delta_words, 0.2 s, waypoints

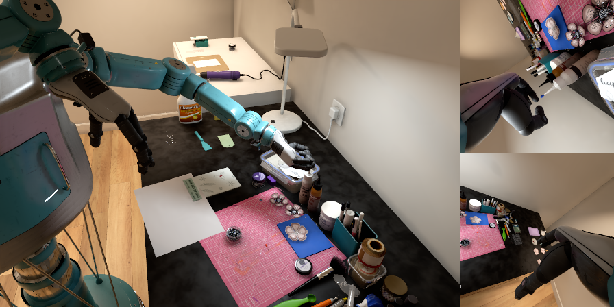R -182 311 419, 0 100 0, 87 0 -50, 96, tips 15 -12 123, 21 106 124, 4 106 125. L 254 581 753, 96 23 14, -12 -9 99, 4, tips 18 -33 106, 18 -61 108, 6 -43 74. Camera 754, 0 60 80, 100 0 0

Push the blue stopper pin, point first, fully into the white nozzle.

R right 0 L right 2 down 4 away 6 tipnear 1 open 1t500500500i500500500m500500499
